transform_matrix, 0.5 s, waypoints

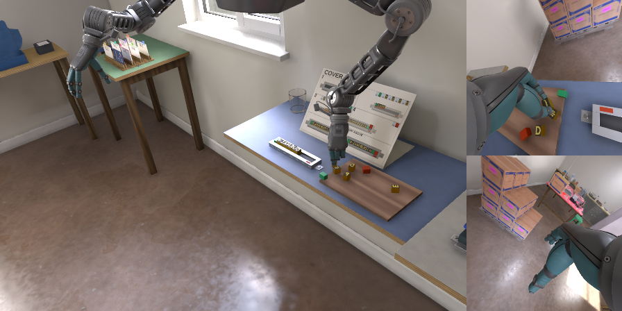R 583 -254 430, 0 0 -100, 100 0 0, 96, tips 15 -12 123, 21 106 124, 4 106 125, -13 107 122. L 83 375 71, -11 -5 -99, -86 -49 12, 10, tips 15 -29 124, 15 -63 126, 7 -45 63, -10 -44 55. Base. Camera 1063 957 891, -54 -63 -56, -68 72 -14
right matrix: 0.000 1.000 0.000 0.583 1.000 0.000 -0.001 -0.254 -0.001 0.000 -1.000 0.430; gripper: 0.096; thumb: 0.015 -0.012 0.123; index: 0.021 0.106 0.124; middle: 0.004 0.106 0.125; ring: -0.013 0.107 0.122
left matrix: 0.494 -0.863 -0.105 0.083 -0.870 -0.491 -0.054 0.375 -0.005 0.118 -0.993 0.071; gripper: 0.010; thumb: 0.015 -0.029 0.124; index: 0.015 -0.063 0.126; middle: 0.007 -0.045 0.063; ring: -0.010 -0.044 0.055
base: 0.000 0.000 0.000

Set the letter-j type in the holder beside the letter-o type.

left matrix: -0.062 -0.984 -0.165 0.059 -0.998 0.062 0.005 0.236 0.005 0.165 -0.986 0.069; gripper: 0.000; thumb: 0.016 -0.043 0.120; index: 0.017 -0.048 0.120
